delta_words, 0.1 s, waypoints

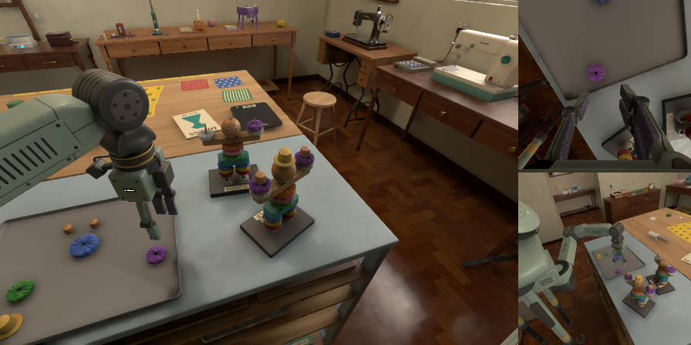R -194 380 311, 0 100 0, 6 0 100, 50. Base. Camera 1338, 0 64 77, 100 0 0

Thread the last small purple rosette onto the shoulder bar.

R left 22 down 27 near 16 ccw 2 B500500500
